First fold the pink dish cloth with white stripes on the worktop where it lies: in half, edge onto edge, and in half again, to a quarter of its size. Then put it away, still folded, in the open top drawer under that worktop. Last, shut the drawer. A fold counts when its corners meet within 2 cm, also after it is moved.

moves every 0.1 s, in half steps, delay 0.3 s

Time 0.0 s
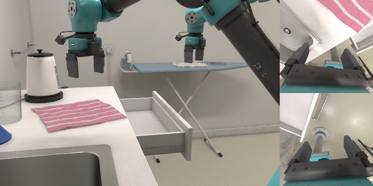C515 R564550577500600499562501578094 L458546469500600500561500579094

hold
R493502495500496500500 L496504500500496500500
R484506486500492500492 L490510503500490500491
R466514472500484500500 L480524504500482500500
R446522458500476500486 L471536508500470500490
R429528444500468500500 L459548511500460500500
R419532436500462500492 L453554514500452500490
R413536430500458500500 L449560514500448500500
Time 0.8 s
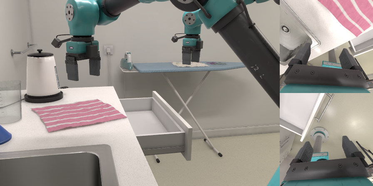C515 R559552572500600499555501584082 L455549469500600500553500585080

R410536429500458500493 L449560512500448502490
R408536429500458500500 L449560514500448502500
R410536427500458500492 L449560514500448500490
R410536429500458502500 L449560514500450500500
R410534429500458502493 L449560512500448502490
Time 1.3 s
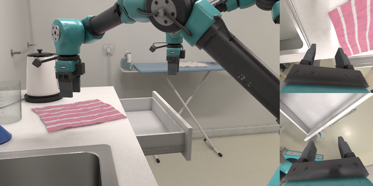C515 R536561554500600500520500598064 L442565473500600500508500600056

R410536429500458500500 L451558512500452500500
R413536430500458500493 L459548513500458500500
R413536430500458500500 L469538510500468502500
R415536430500460500496 L478524505500480502500
R419536436500468500500 L490512503500490500500
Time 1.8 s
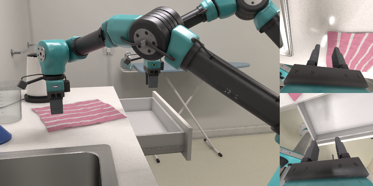C515 R511571535500600500480500598045 L429581477501600500462500592037

R424538441498476500500 L496504502500496500500
R435536448498484502500
R450530458500492502500 L500500500
R464522472
R478516483
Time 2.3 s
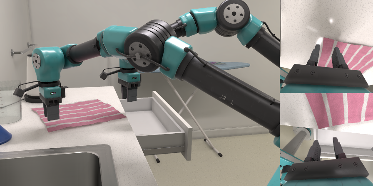C515 R489581517501600500451501587038 L425586478500600500449500586037

R487508492
R496502497
hold
hold
R500502502 L500502500
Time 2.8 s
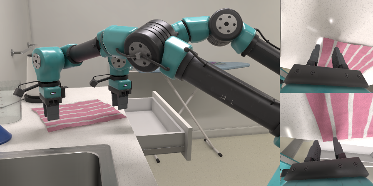C515 R481586511500600500449500586038 L425586478500600500449500586037

R502508500 L502508502
R504516500 L504516503
R504528498500502500500 L507526505500502500500
R506536497 L507536507500504500500
R504536498500502500500 L505538505
R502532500 L502532504
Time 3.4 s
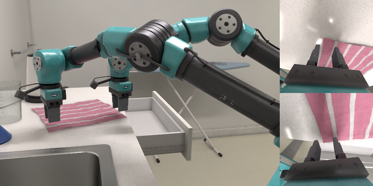C515 R482588511500600500450500586038 L426588478500600500449500586037

R500524500 L500522500
R500514500 L500514500
R500506500 L500506500
L500502500
hold
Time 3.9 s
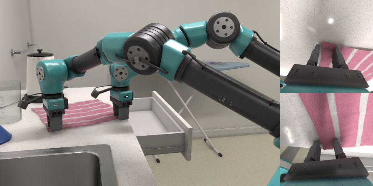C515 R483596511500600500451500587038 L426596479500600500451500587037

hold
L500504500
L500508500
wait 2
R500506500500500500491 L498504500500500500491
R500506502500500500481 L498504502500500500482
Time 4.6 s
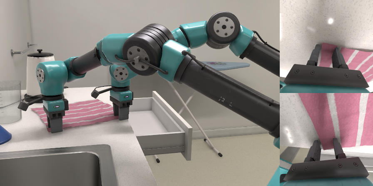C515 R483596511500600500451500587038 L426597479500600500451500587037

R498506502 L499504504
R498506502498500498490 L498504502500500498490
R498506502498500498491 L498504502500500498490
R500506502498500500493 L498504502500500500492
R500506502500500500495 L499504504500500500495
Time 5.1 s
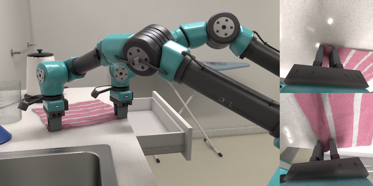C515 R482596511500600501451499587015 L426597480500600500451500587016

R498506502
R499506504 L498504502
R499504504 L499504504
R500498500 L500496502
R502488498 L503486496
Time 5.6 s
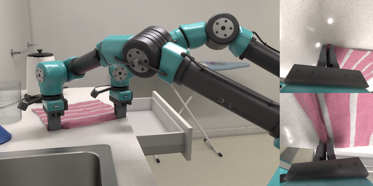C515 R482596512500600501451499587007 L426597481500600500451500587006

R505468493 L505468491
R505452491500498500500 L506452487500498500500
R505438489 L508438485
R507430491500498500500 L510430487500498500500
R505420493500498500500 L509422489
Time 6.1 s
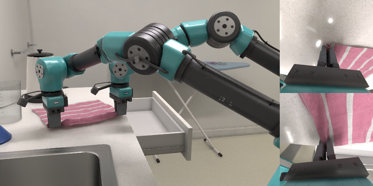C515 R482591511500600500451500587007 L426593480500600500451500587006

R503418496 L505420491
R501414496 L501414494
R500412498 L500412498
R500422500 L500420500500498500500
R500432500 L502432500
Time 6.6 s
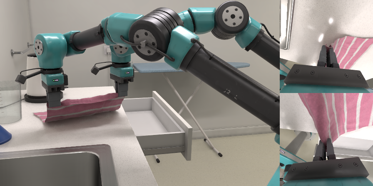C515 R484571509500600500449500586007 L428572476500600500449500586006

R500450500 L500452500
R500470500 L500472500
L500488500
R500496500
hold
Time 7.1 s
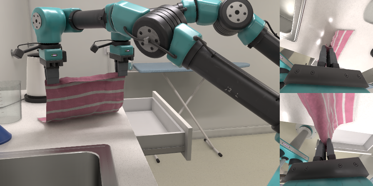C515 R484553509500600500449500586007 L428554476500600500449500586006

hold
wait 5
R498502500
R498508500 L496508500
R496520500 L494520503
R492536503 L490536503
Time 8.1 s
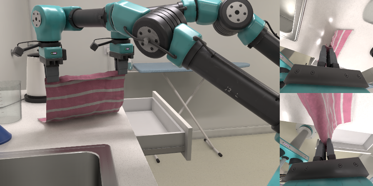C515 R484552509500600500449500586007 L428553476500600500449500586006

R488550503 L486550504
R483558510 L481560510502500504500
R480560517500500504500 L478560519505500509500
R479556527501500506500 L475556529508500513500
R478550533503500506500 L474548535510502517500
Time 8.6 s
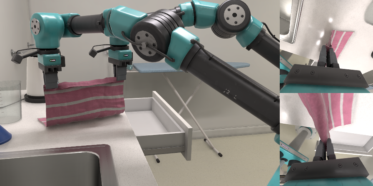C515 R481561510500600500449500586007 L426562477500600500449500586006

R476544537503500508500 L475542539511502521500
R475544539503500508500 L473540544511500521500
R475544543503500506500 L472542548510500519500
R475546543503500506500 L471542546510500517500
R475544545501500506500 L473538546510500517500
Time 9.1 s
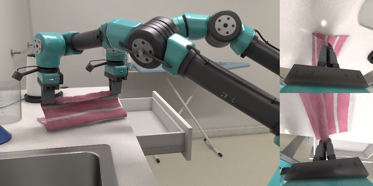C515 R476574517495600501449496586007 L420575485487599508450487586006

R473544544501500506500 L473538544510500515500
R477542539 L477536539507500511500
R482538531502500504500 L482534531505500509500
R489530522 L486528520
R494524513 L492524513
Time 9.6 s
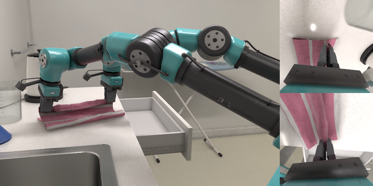C515 R468587530490599503450492586007 L412587498471594517453471583006

R495516507 L495516507500500502500
R498510502500500500508 L498508502500500502510
R500502502 L500502500500500500509
R500496500500500500519 L500498502500500500518
R500494500 L500496502
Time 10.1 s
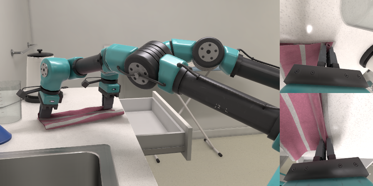C515 R466594534489599504450491586007 L409593503468593519455467583006

R500494500 L500494500
R500488500 L500490500
R502478500 L500484500
R513468506 L502474500500502500500
R530460514500502500500 L506466501498506498506
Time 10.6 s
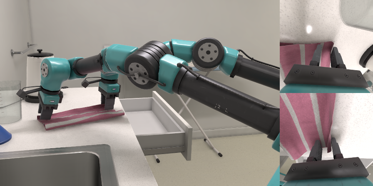C515 R466593535489599504450491586030 L409593503468593519455467583030

R556462525498506500500 L519468504496514497500
R581468534496508500500 L529474506491522495510
R602478546496508500500 L542482511489530493500
R617488552496510500500 L552496516485540490510
R628492557496512500500 L560502515482548488500
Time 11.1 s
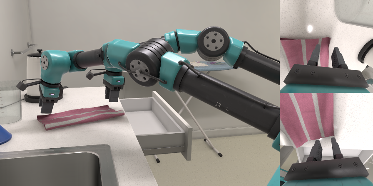C515 R473585537488599503452491587030 L411586503470593519459469586036

R638492559496512500500 L568506516482552488511
R640492559496512500500 L571506517480554488500
R643492561496512499500 L573508519480556486512
R639494561496512499500 L565508516482550488500
R643492563496512499500 L558506515483544490500
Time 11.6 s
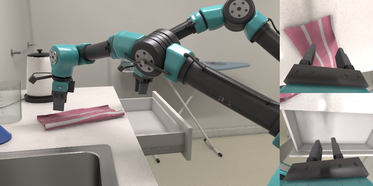C515 R509581553487599501462494592030 L428584507487598513499486599065

R641492561496512499500 L544506511487534492500
R639492561496512500500 L531502508491522493500
R630492556496512500500 L516500502496512497500
R615494550496510500500
R587496537498508498500
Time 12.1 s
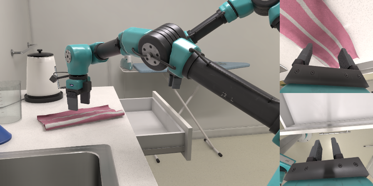C515 R544579568487599499472497596030 L443586511498600502536499593075

R558496527 L500500502
R530498514500502498500
R511500505
hold
hold
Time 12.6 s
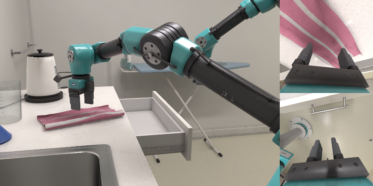C515 R572577580486599498480500598030 L445586511500600500541500591075

hold
hold
R500500500 L500508500
L502518500
L502532498
L504540498
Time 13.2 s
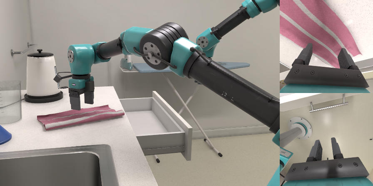C515 R573577581487599498481500598030 L445586512500600500541500591075

L502540498
L502534500
L500524500
L502514500
L504504501500504500500
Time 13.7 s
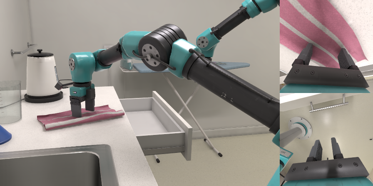C515 R573577581487599498481500598030 L445594511500600500541500591075

L510504503500508500500
L521504503500514500500
L529506504500520500500
L537506507500524500500
L541506509498528498500
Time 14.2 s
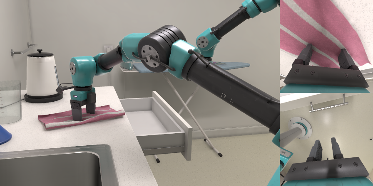C515 R573577581487599498480500598030 L446597511500600500544500590075

L539506509498528498500
L533506506500524500500
L523506503500516500500
L514504502500510500500
L510496503
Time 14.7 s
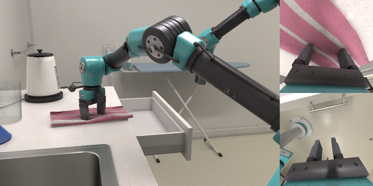C515 R573577581487599498481500598030 L455597513500600500563500578075

L506484501498502500500
L508468503498504502500
L515458504497508506493
L536458512492516515500
L557466517487524522490
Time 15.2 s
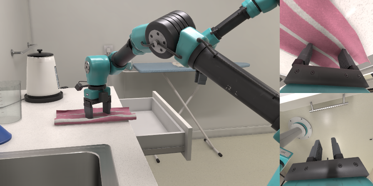C515 R573577581487599498481500598030 L459596514500600500569500572075

L580480524484532530500
L594492527480540537492
L602498529477544541500
L596502528477542541494
L586506528479536543500
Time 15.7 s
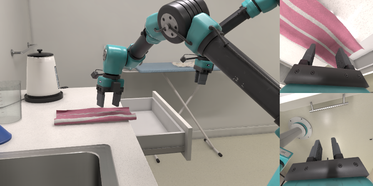C515 R573577581487599498480500598030 L471587517482598492580519558060

L569514522480528547500
L548526516482518551500
L530532510485510554500
L515534504488504550500
L508530503491502543500
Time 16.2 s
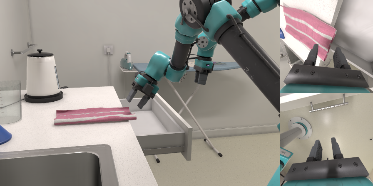C515 R573577581487599498480500598030 L496588524441580486577561520046

L502522502494500533500
L502514502497500521500
L500506500497500510500
L500502500
hold
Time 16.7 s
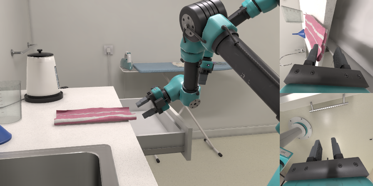C515 R573577581487599498481500598030 L501596526413546483546589509046

hold
L491502493
L480502486500498500500
L465502478
L455504475500498500500
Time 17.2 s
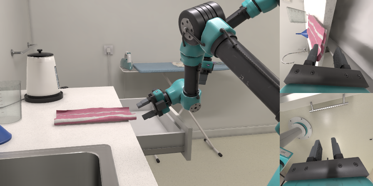C515 R573577581487599498481500598030 L501597526411542483541591508046

L451504478
L454502484
L465500490
L477500495500500500479
L492498499
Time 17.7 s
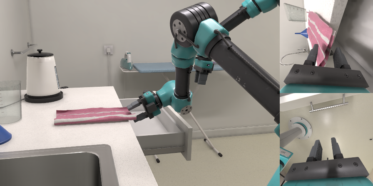C515 R573577581487599498481500598030 L490597520411542481541591509046

L504498501500500500469
L508498503
L508498501500500500477
L506498501
L506498501
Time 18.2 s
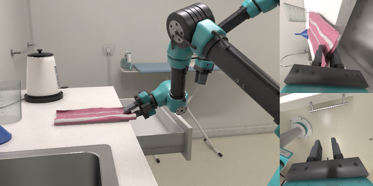C515 R573577581487599498481500598030 L486597520411542481541591509018

L504498501
L502496500
L500490500501500496500
L500482500503500490500
L500468500504500481500
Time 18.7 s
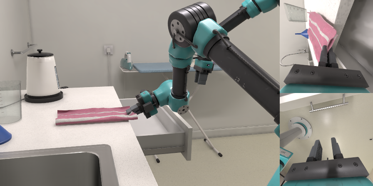C515 R573577581487599498481500598030 L488597520411542481541591509002

L500454500505502473500
L498442500508502465500
L496434499509502461500
L494432497509500461500
L489432495507500461500
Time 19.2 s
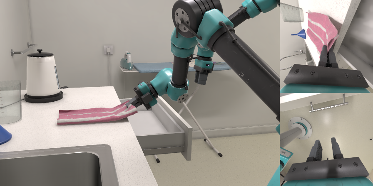C515 R573577581487599498481500598030 L488588520419557483555582511002

L488440498506500465500
L488446498506500471500
L492462499503500479500
L496476499502500486500
L500492500
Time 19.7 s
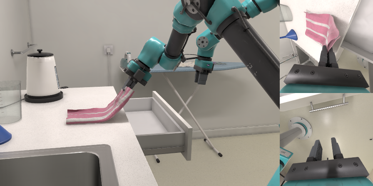C515 R573577581487599498481500598030 L485571519444582489580557516002

L500496500
hold
hold
hold
hold
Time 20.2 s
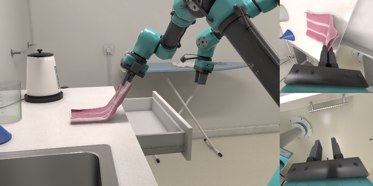C515 R573577581487599498481500598030 L484566519451587490585550517002

hold
L488504500501500496500
L471506498501500494500
L451512496503500490500
L433516496504500483500
L421524494503500479500
L416530492503500477500
